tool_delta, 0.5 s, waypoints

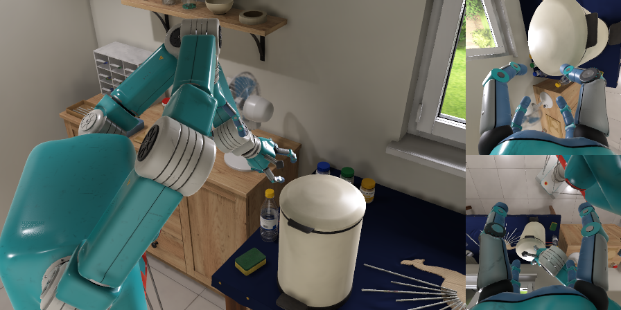R -68 532 857, 0 100 0, -15 0 99, 126, tips 0 -73 123, 72 0 123, 0 72 123, -72 0 123. L 102 755 1058, 58 71 41, 5 46 -89, 70, tips 0 42 123, 41 0 123, 0 -41 123, -41 0 123. Camera 2023, -2 56 83, 100 3 0

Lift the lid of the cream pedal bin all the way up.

R500500500500500500500 L450661554525539514501t500500500i500500500m500500500r500500500
